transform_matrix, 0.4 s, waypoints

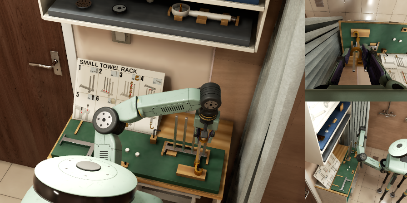R 620 -254 276, 14 0 -99, 0 100 0, 33. Base. Camera -354 -265 1375, 71 15 -69, 22 -97 1
matrix: -0.990 -0.001 0.141 0.620 -0.001 1.000 0.005 -0.254 -0.141 0.005 -0.990 0.276; gripper: 0.033
base: 0.000 0.000 0.000

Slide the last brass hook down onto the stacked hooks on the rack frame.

matrix: -0.990 -0.007 0.141 0.620 -0.008 1.000 -0.004 -0.254 -0.141 -0.005 -0.990 0.161; gripper: 0.000
